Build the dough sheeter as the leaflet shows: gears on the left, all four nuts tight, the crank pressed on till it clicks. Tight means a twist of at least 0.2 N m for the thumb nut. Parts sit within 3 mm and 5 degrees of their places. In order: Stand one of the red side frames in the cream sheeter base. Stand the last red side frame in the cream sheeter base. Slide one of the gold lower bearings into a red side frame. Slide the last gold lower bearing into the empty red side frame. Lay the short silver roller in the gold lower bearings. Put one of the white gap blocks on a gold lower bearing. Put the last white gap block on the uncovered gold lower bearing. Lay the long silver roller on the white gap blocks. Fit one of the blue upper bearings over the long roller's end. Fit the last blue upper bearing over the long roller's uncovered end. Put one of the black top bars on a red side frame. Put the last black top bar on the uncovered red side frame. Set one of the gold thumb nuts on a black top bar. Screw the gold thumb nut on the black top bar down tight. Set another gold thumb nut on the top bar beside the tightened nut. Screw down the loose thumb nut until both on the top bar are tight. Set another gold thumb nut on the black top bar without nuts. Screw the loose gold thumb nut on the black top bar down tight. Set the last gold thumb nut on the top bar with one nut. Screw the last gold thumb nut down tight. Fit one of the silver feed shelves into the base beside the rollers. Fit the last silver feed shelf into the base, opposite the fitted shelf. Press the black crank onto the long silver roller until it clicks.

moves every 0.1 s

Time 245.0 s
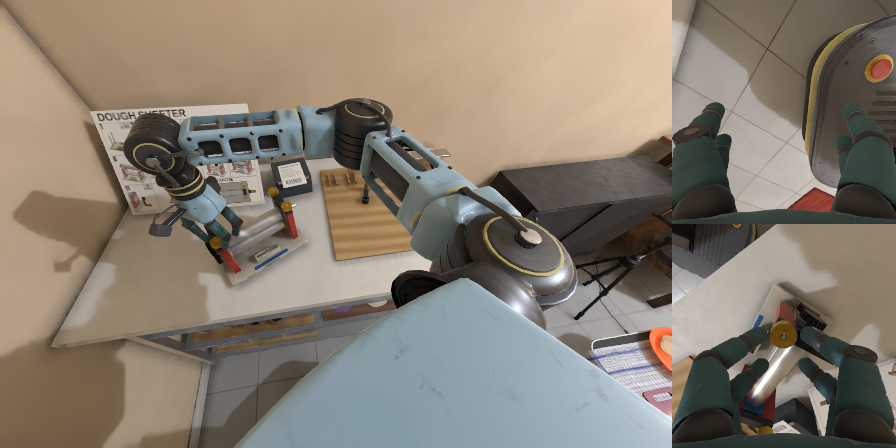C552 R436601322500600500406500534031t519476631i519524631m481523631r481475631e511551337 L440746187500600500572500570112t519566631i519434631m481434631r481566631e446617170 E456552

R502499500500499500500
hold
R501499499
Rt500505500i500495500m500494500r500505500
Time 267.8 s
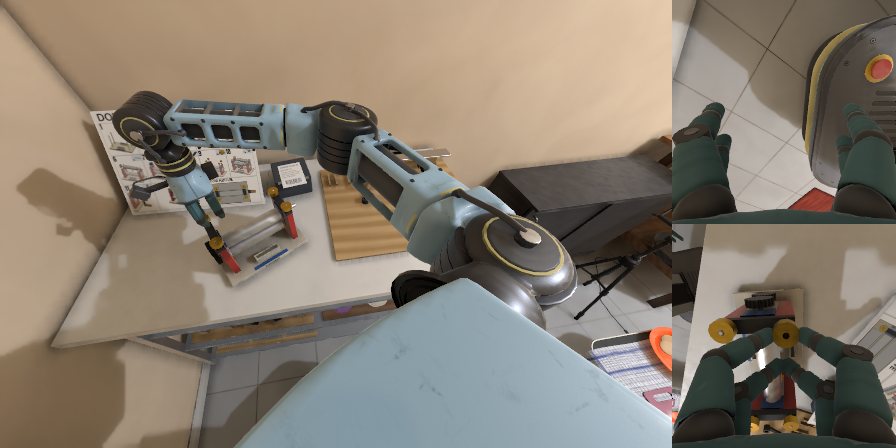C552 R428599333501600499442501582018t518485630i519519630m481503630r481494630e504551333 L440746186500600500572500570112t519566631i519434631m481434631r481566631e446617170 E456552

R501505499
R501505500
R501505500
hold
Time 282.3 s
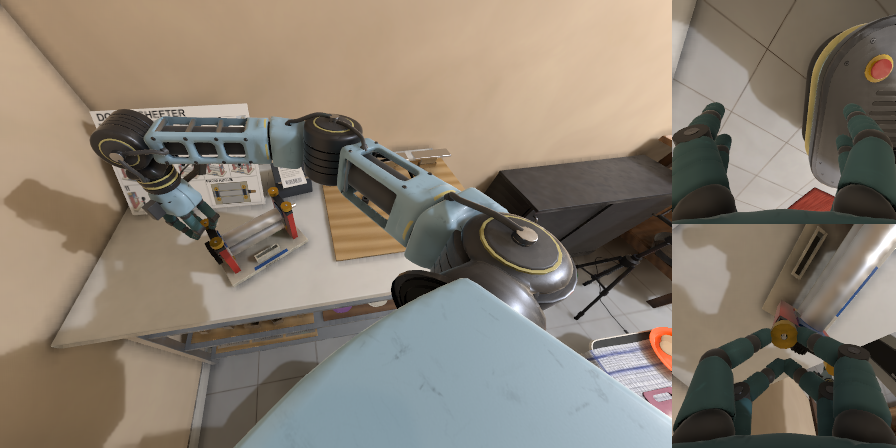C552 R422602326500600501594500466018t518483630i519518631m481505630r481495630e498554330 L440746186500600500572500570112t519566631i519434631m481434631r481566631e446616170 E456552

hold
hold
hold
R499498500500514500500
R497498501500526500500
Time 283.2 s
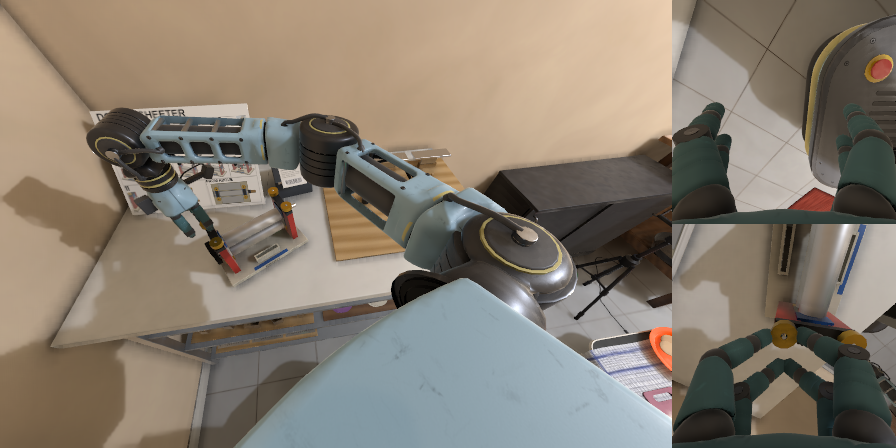C552 R420602327500600500571500430018t517483630i519518631m481505630r481495630e497554328 L440746186500600500572500570112t519566631i519434631m481434631r481566631e446616170 E456552

R500499500500508500500
Ri499464479
Rt502522490i499464479
Ri498464479
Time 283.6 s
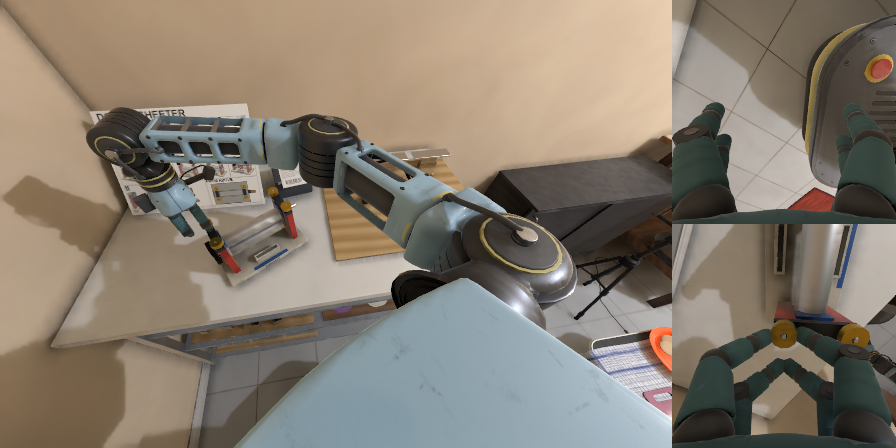C552 R420602327500600500567500426018t517483630i519518631m481505630r481495630e496554328 L440746186500600500572500570112t519566631i519434631m481434631r481566631e446617170 E456552

Rt501517493i499472486m500476485r500524485
Rt500506498i499490497m500491496r500509496
Rt499499500i500501500m500501500r500499500
Rt500497500i500503500m500503500r500497500
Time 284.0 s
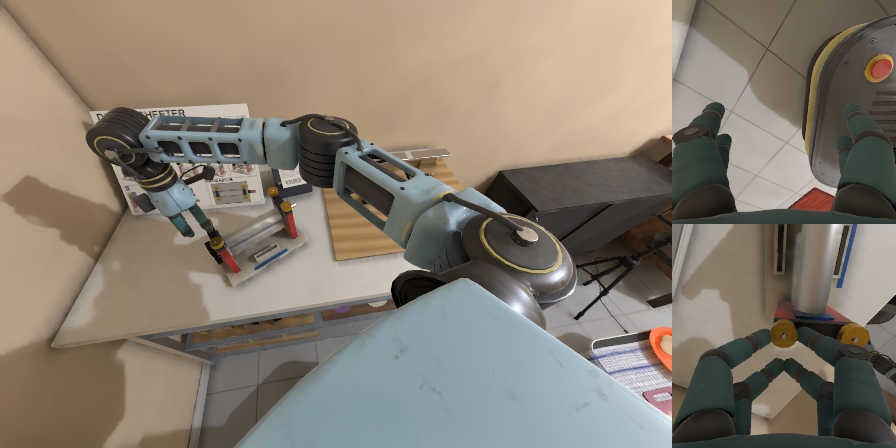C552 R420602327500600500567500426021t517482630i519519631m481506630r481494630e496554328 L440746186500600500572500570112t519566631i519434631m481434631r481566631e446617170 E456552

Rt500495500i500505500m500505500r500495500
Rt501489500i500510499m500517500r500483500
R502497500t501492501i500508500m500517501r500483501
R504486497500499500500t501498501i500502500
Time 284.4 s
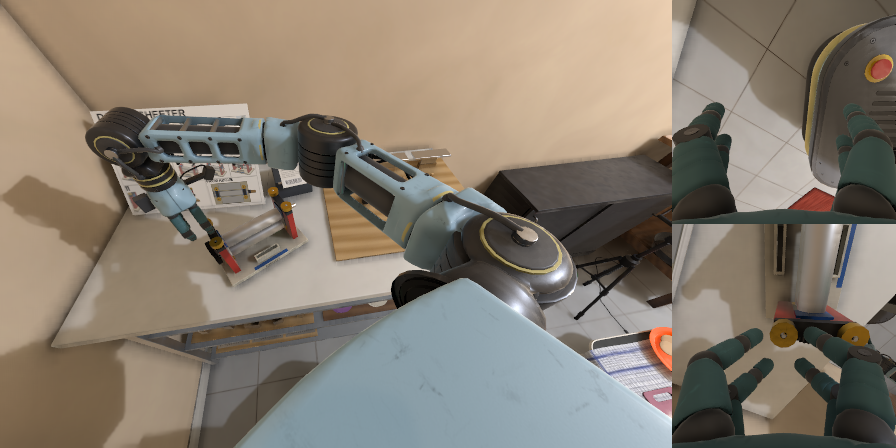C552 R420602328500600500566500425040t518472631i519528631m481521631r481479631e496554328 L440746187500600500572500570112t519566631i519434631m481434631r481566631e446617170 E456552

R508474491500497500500t501502500m500507500
R517474479500494500500r500497500
R526483468500491500500
R529499464500490500500m500501500
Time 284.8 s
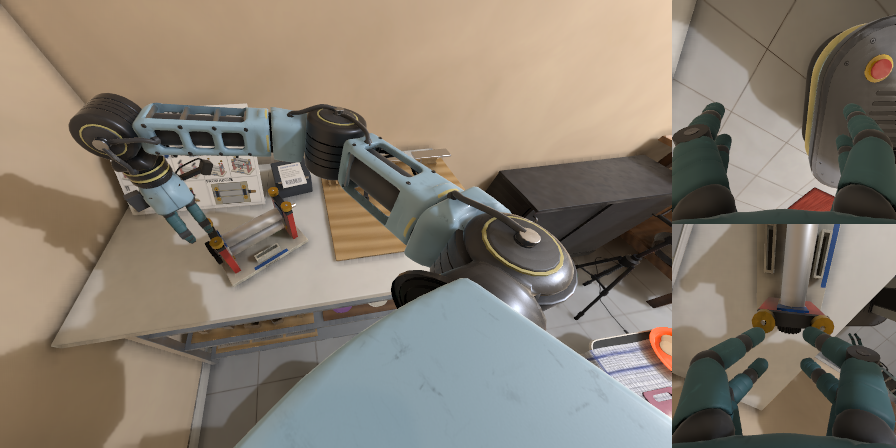C552 R425595321499600501571501430035t519474631i519526631m481526631r481474631e499551331 L440746187500600500572500570112t519566631i519434631m481434631r481566631e446617170 E456552

R528511467499490499500
R520519477499493499500
R513521486
R506516493
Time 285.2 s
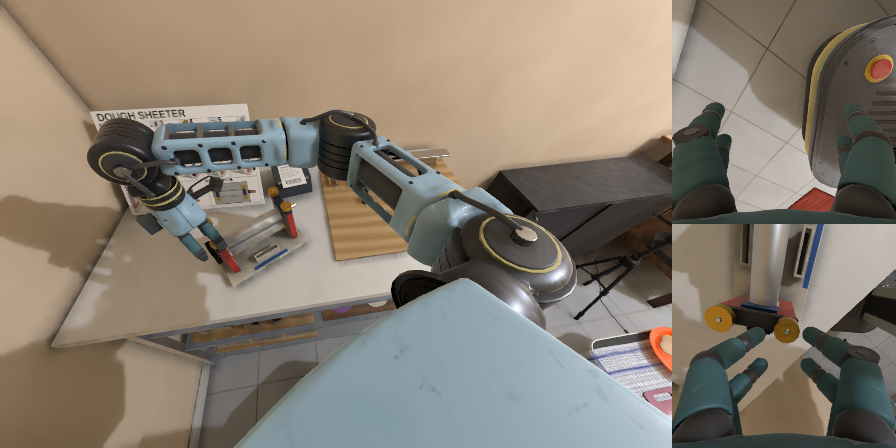C552 R430600314500600501576500435035t519474631i519526631m481526631r481474631e504554333 L440746187500600500572500570112t519566631i519434631m481434631r481566631e446617170 E456552

R503509497499499500500
R502504498
hold
hold
hold
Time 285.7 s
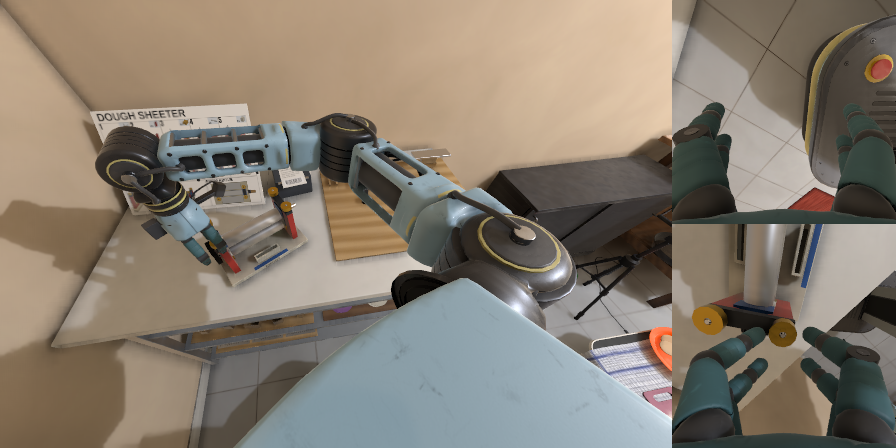C552 R431602313500600500576500436035t519474631i519526631m481526631r481474631e504556334 L440746187500600500572500570112t519566631i519434631m481434631r481566631e446617170 E456552

R500500501i500499500r500501500
Rt500505499i500491498m500492499r500509498
Rt500504500i500495500m500496500r500505500
Rt500504500i500495500m500496500r500505500
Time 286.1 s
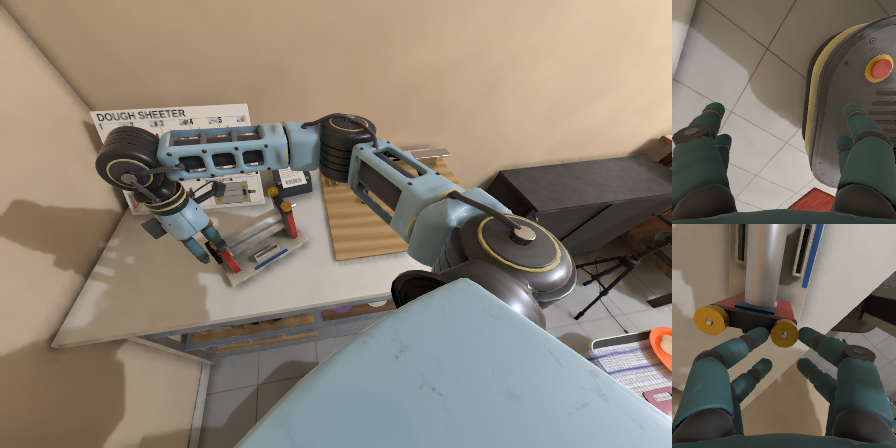C552 R431602314500600500576500436026t519478631i519521631m481522630r481480631e504556334 L440746187500600500572500570112t519566631i519434631m481434631r481566631e446617170 E456552

Rt500504501i500497501m500496501r500504501
Rt500504500i500496500r500504500
Rt500504500i500501500m500496500r500505500
Rt500501500m500495500r500505500
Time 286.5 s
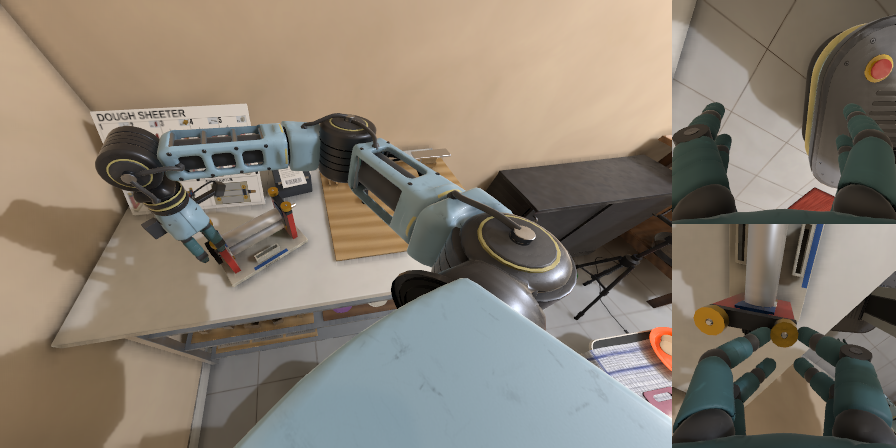C552 R431602314500600500576500435023t519481631i519521631m481518631r481484631e504556334 L440746187500600500572500570112t519566631i519434631m481434631r481566631e446617170 E456552

Rm500495500r500505500
Rt500499500m500495500r500505500
Rm500495500r500505500
R501499500500501500500m500495500r500505500
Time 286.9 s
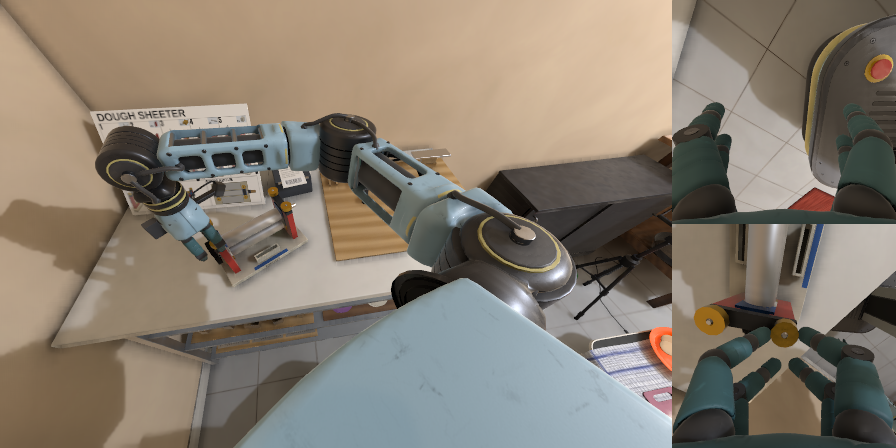C552 R431602314500600500576500436024t519480631i519521631m481512631r481490631e504556334 L440746187500600500572500570112t519566631i519434631m481434631r481566631e446617170 E456552

R500499501500508500500m500495500r500505500
R499499502500515500500m500495500r500505500
R499500502500521500500m500495500
R499500502500523500500t500508497i500488496m500490495r500510495
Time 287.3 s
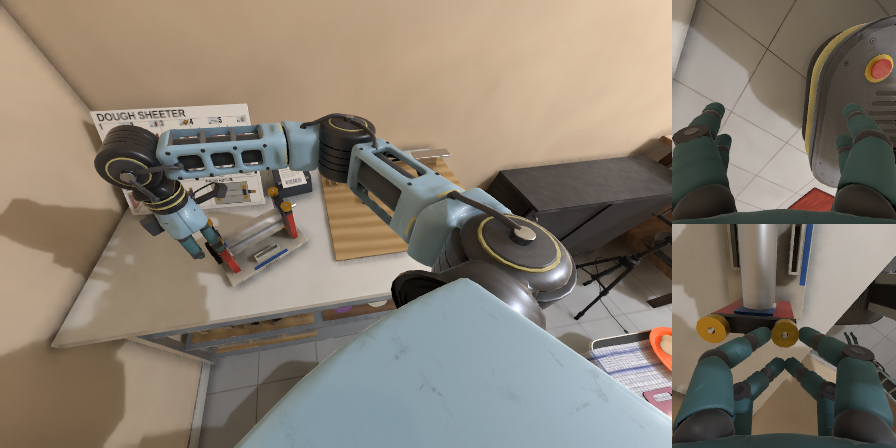C552 R430602314500600500568500427025t519480631i519521631m481508632r481494632e504556333 L440746187500600500572500570112t519566631i519434631m481434631r481566631e446617170 E456552

R499500502500518500500t500517493i500474489m500477486r500523486
Rt500524489i500465481m500468476r500533476
Rt500523489
Ri500466481
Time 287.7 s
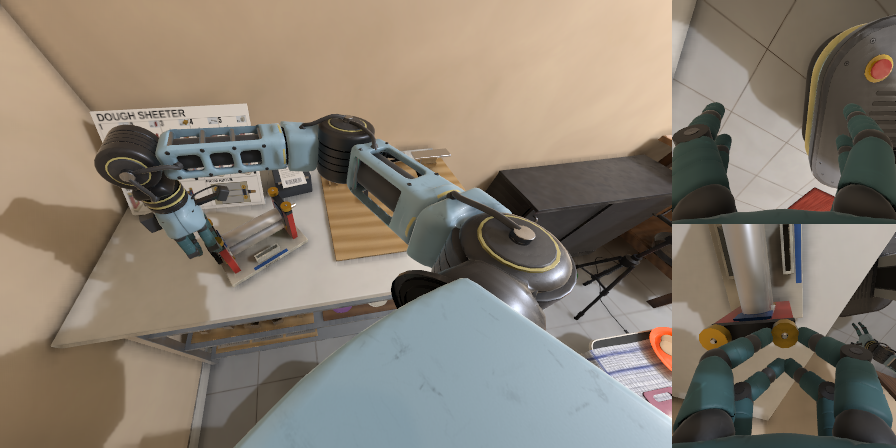C552 R430602315500600500556500417019t518484630i519519630m481505630r481496630e503556333 L440746187500600500572500570112t519566631i519434631m481434631r481566631e446617170 E456552

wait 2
R501499500500506500500
R500499501500511500500
R500499501500511500500
R501499500
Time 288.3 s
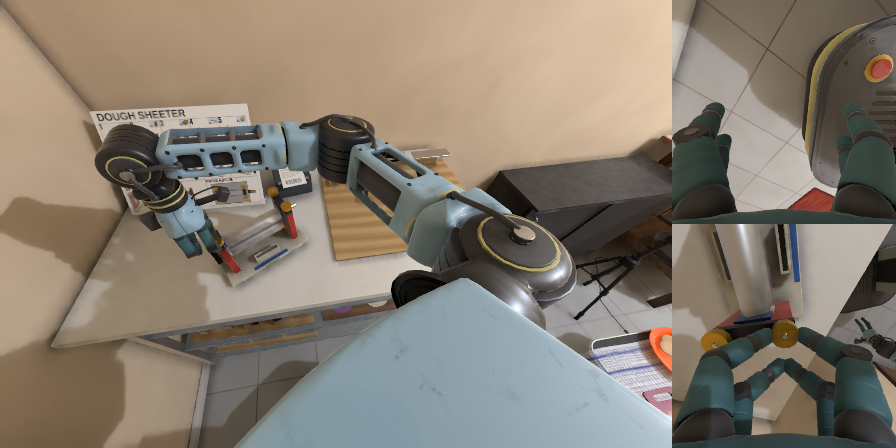C552 R430602315500600499550499413019t518484630i519519630m481505630r481496630e503556333 L440746186500600500572500570112t519566631i519434631m481434631r481566631e446617170 E456552

hold
hold
hold
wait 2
R501499500500506500500
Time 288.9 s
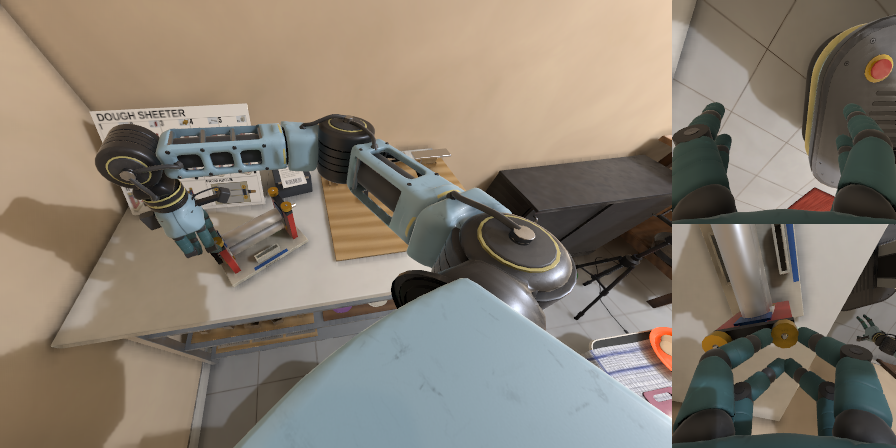C552 R430602315500600499548499412019t518484630i519519630m481505630r481496630e504556333 L440746186500600500572500570112t519566631i519434631m481434631r481566631e446616170 E456552

R500499501500511500500
R500499501501511500500
hold
Rt501522490i499465481
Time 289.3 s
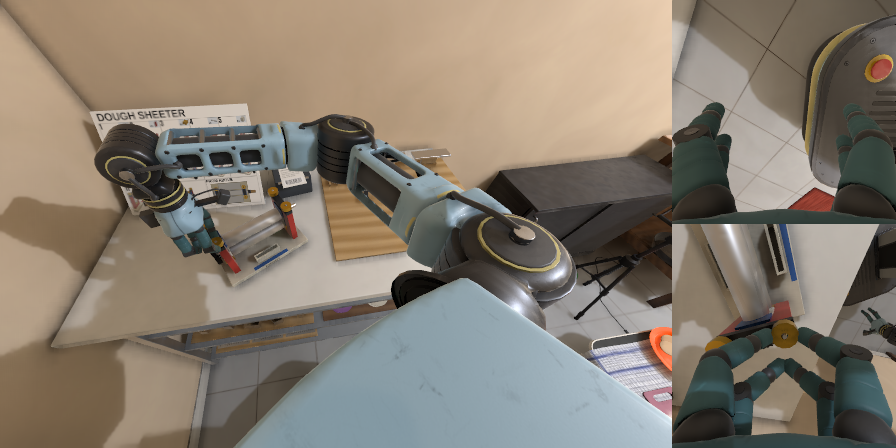C552 R429602316500600500540500408019t518484630i519519630m481505630r481496630e503556333 L440746186500600500572500570112t519566631i519434631m481434631r481566631e446616170 E456552

R501499499500502500500
hold
Ri499465481
Rt501517493i499473487m500476485r500525484
Rt500506498i500490497m500491496r500509496
Rt500499500i500501500m500501500r500499500
Rt500497500i500503500m500503500r500497500
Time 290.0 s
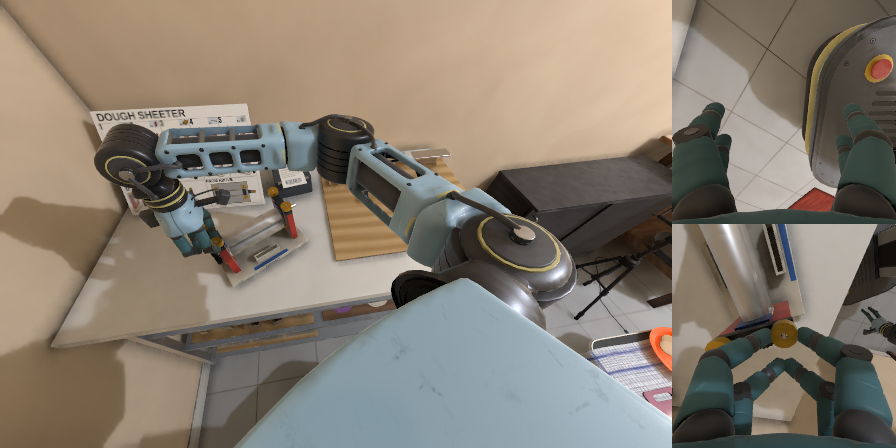C552 R429602316500600500539500408021t517482630i519520631m481507631r481494631e503556333 L440746186500600500572500570112t519566631i519434631m481434631r481566631e446617170 E456552

R501499500t500496500i500505500m500504500r500495500
Rt501489500i500511500m500517500r500481500
R503497501500501500500i500508500m500517500
R509488503t501496501i500502500
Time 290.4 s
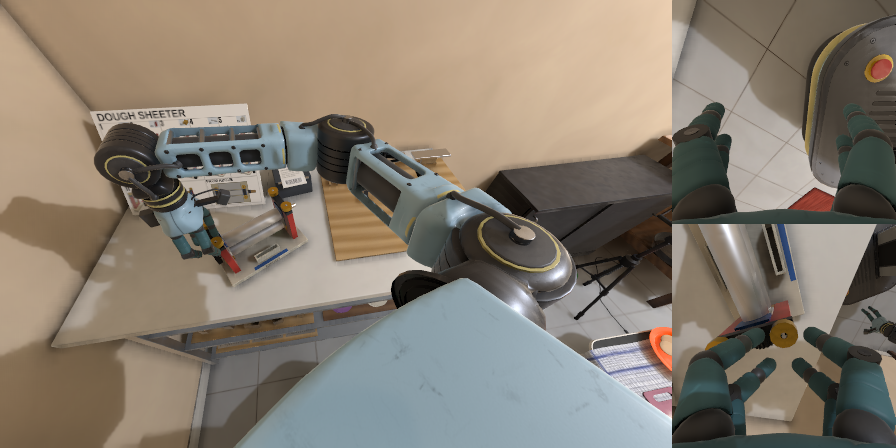C552 R429602316500600500538500408040t518472630i519528631m481519631r481480631e503556333 L440746187500600500572500570112t519566631i519434631m481434631r481566631e446617170 E456552

R519479505500502501500t500502500i500498500
R536481511500504501500t500503500m500503500
R553489516500506500500t500502500
R565498521500508499500
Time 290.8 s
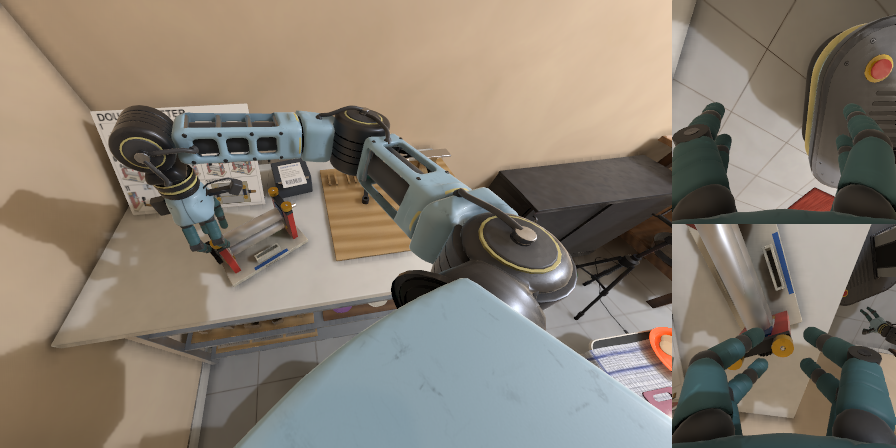C552 R438597318499600500535500406036t518474631i519527631m481526631r481474631e512554338 L440746187500600500572500570112t519566631i519434631m481434631r481566631e446617170 E456552

R571503522500509499500
R572505523500510499500
R573505522499510499500
R572505522499510499500
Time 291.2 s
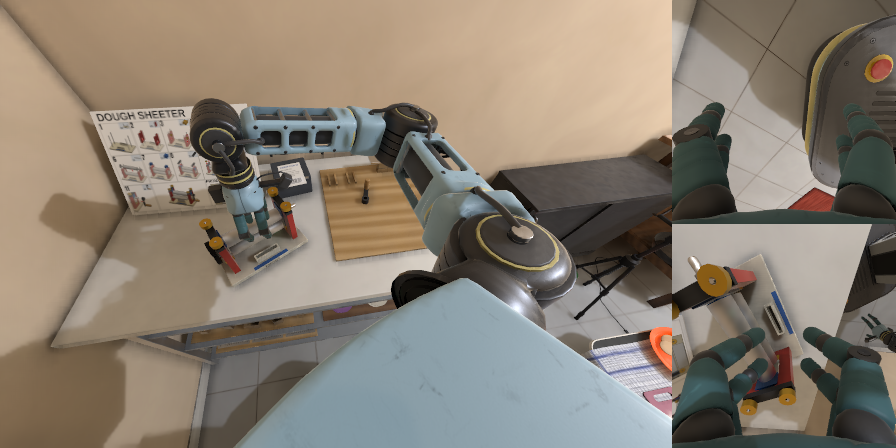C552 R459598326499600500525501403036t518474631i519526631m481526631r481474631e533556343 L440746186500600500572500570112t519566631i519434631m481434631r481566631e446617170 E456552

R572505522499510499500
R572505522500510498500
R573505522500510498500
R573505522500510499500
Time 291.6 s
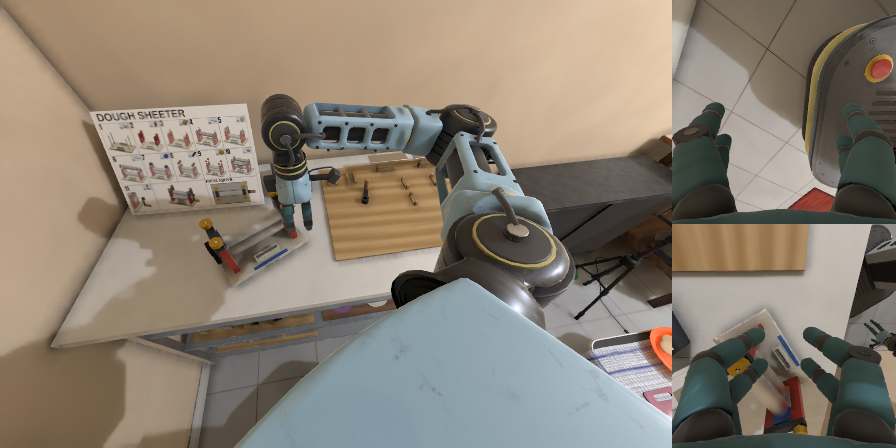C552 R479599332499600500516500401036t518474631i519526631m481526631r481474631e557555340 L440746186500600500572500570112t519566631i519434631m481434631r481566631e446617170 E456552

R572505521500510499500
R572504522500510499500
R572505521500510499500
R572505522500510499500
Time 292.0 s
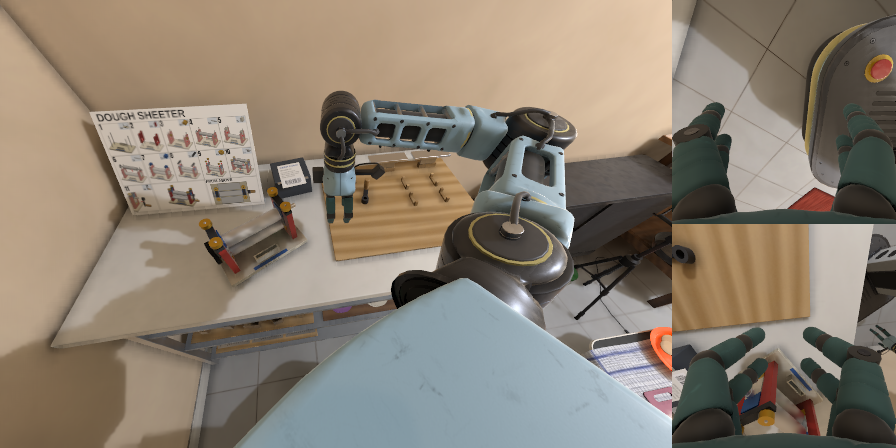C552 R503601340499600500504500400036t518474631i519526631m481526631r481474631e579552329 L440746187500600500572500570112t519566631i519434631m481434631r481566631e445617170 E456552

R572505521500510499500
R572504522500510499500e544489449
R572504522500510499500
R572504522500510499500
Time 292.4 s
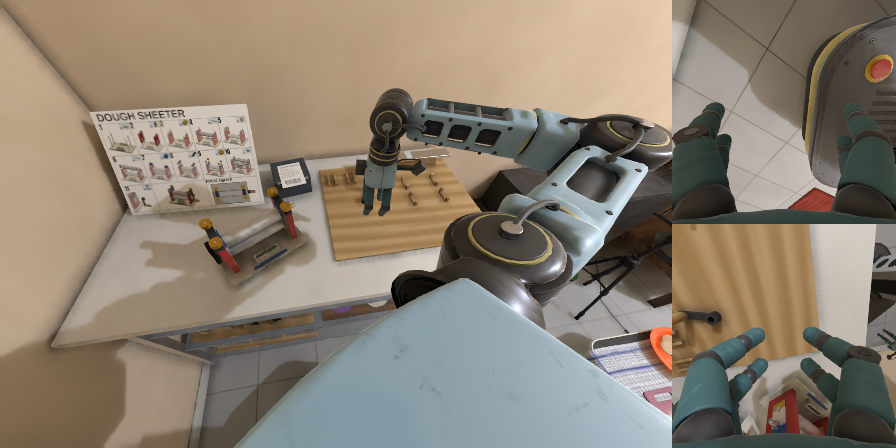C552 R526603347499600500493500400036t518474631i519526631m481526631r481474631e595548313 L440746187500600500572500570112t519566631i519434631m481434631r481566631e445617170 E456552

R571505522500510499500
R571504522500510499500
R571504522500510499500e514495466
R572504522500510499500e511496470
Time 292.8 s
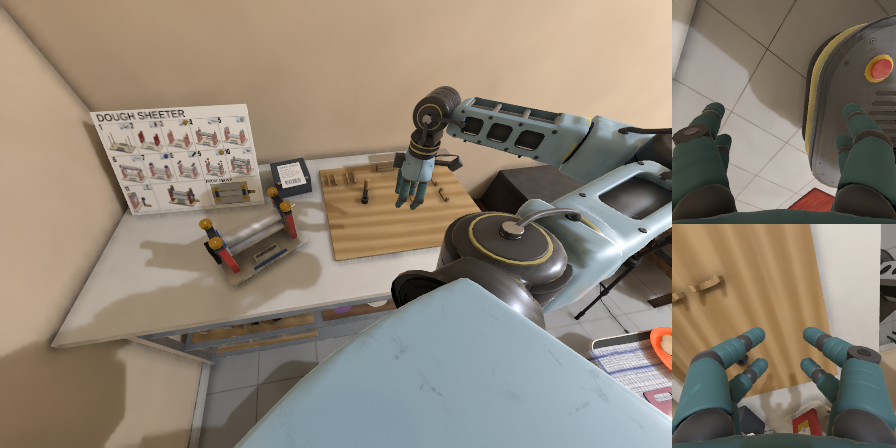C552 R548604354499600499482499402036t518474631i519526631m481526631r481474631e601545300 L440746187500600500572500570112t519566631i519434631m481434631r481566631e445617170 E456552

R572505522500510499500e508497476
R572505522501511499500e505498483
R571505522501511498500e504500487
R571504522501510498500
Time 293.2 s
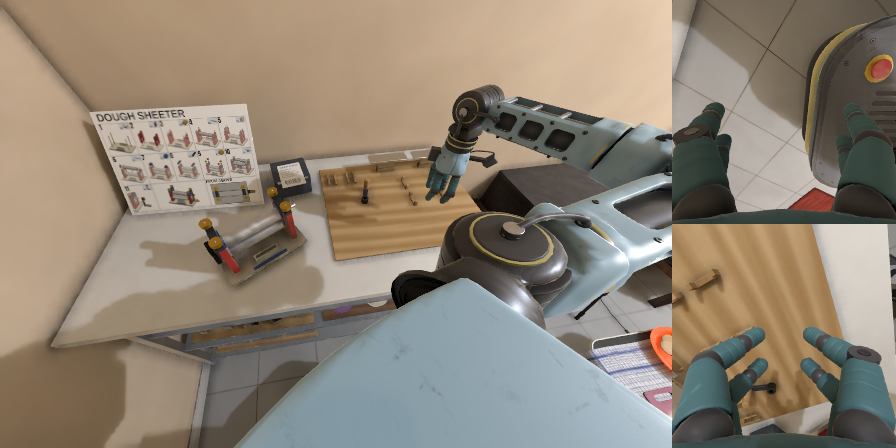C552 R570606361499600499471499404036t518474631i519526631m481526631r481474631e604544293 L440746187500600500572500570112t519566631i519434631m481434631r481566631e445617170 E456552

R571505522501510498500
R571504522500510499500
R571505522500510499500
R569504522501509499500e496504515
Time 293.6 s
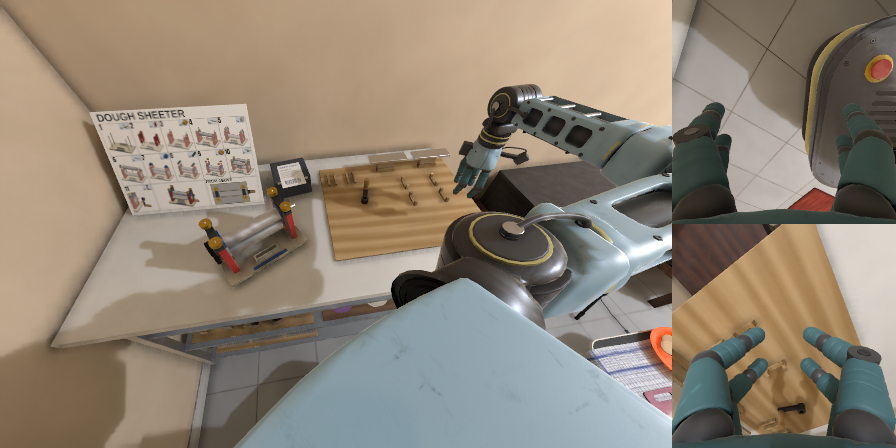C552 R592607368499600499461499408036t518474631i519526631m481526631r481474631e603544293 L440746187500600500572500570112t519566631i519434631m481434631r481566631e445617170 E456552

R566504521501508499500e495508518
R559503519501507498500
R549503515
R533502510501503498500
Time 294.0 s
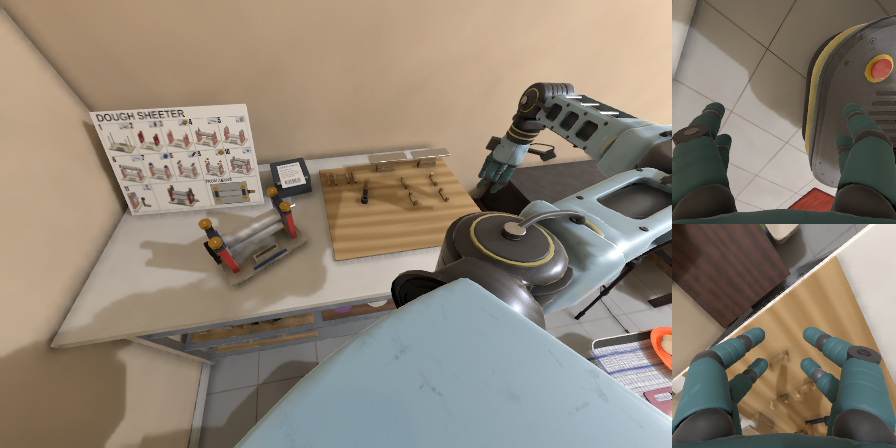C552 R612609374498600499454499411036t518474631i519526631m481526631r481474631e601547299 L439746187500600500572500570112t519566631i519434631m481434631r481566631e445616170 E456552

hold
hold
hold
hold
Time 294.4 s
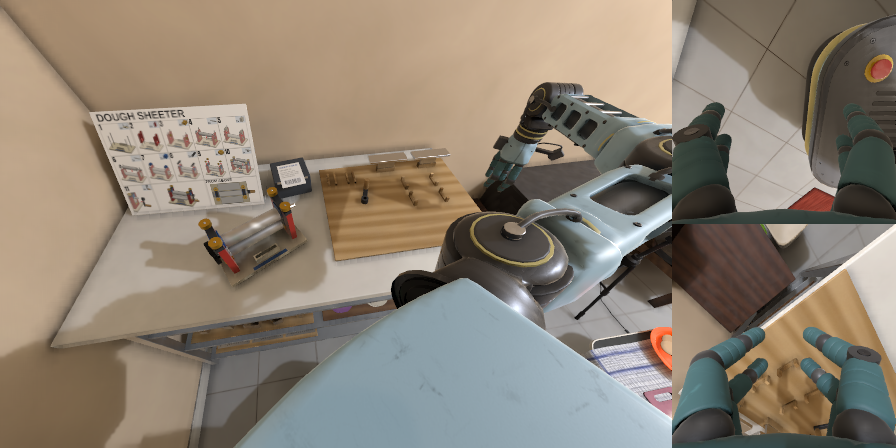C552 R616609376500600500453500412036t518474631i519526631m481526631r481474631e601547301 L439746187500600500572500570112t519566631i519434631m481434631r481566631e445617170 E456552

hold
hold
R499499500
R498499500
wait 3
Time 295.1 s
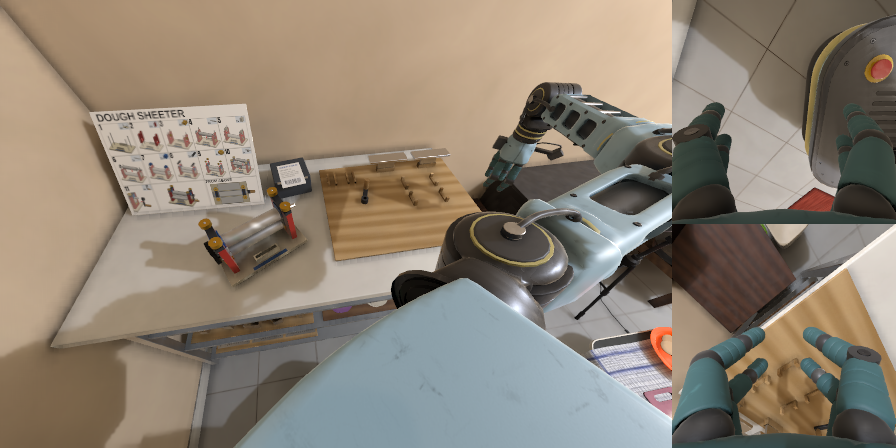C552 R616609376500600500453500412036t518474631i519526631m481526631r481474631e601547301 L440746187500600500572500570112t519566631i519434631m481434631r481566631e445617170 E456552

hold
B497497507
R499499499 B492493518
B486487532
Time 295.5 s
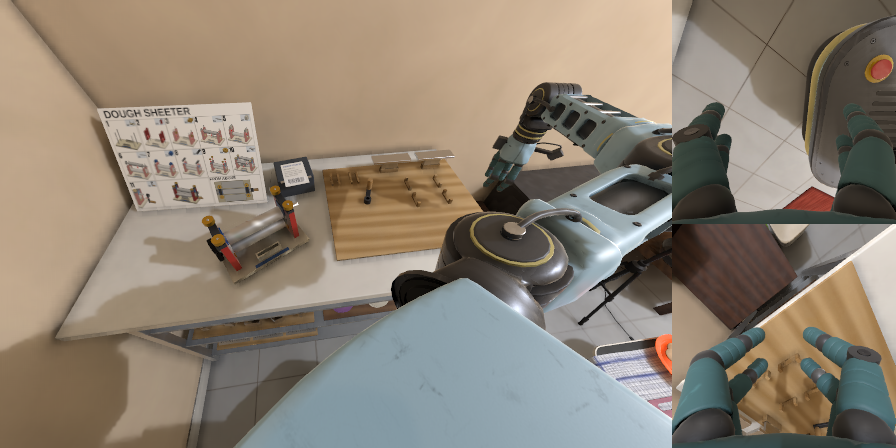C552 R616609376500600500453500412036t518474631i519526631m481526631r481474631e602547300 L440746187500600500572500570112t519566631i519434631m481434631r481566631e444616171 E456552

R501500499 B481481545
B477476556
B474473565
B471470572
